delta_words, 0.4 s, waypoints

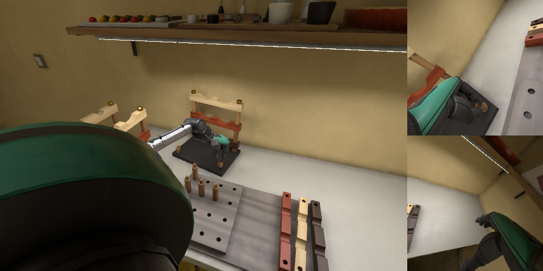R 429 193 93, 0 100 0, 82 0 57, 96, tips 15 -12 123, 21 106 124, 4 106 125, -13 107 122, -28 104 102. L 66 533 636, 3 100 2, -85 4 -52, 5, tips 15 -33 124, 23 -52 126, 7 -54 125, -10 -42 59, -21 -41 54. Base. Head 56 33. Camera 616, -1 55 84, 100 1 0

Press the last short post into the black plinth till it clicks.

R right 0 tipaway 0 L right 1 down 3 away 4 tipaway 0 close 5t502495499i501501500m500501499r500500501l501500501 B501500500
